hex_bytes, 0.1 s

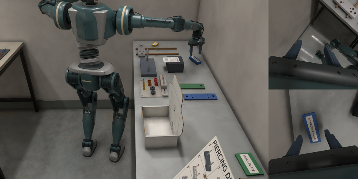R 466 820 1764, 5 100 1, -94 5 -32, 65. L -308 626 1975, 35 92 18, 44 1 -90, 66. Base. Camera 889, 0 55 84, 100 0 0

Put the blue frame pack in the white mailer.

8058098A68008008006F4800800800800800800672800800800
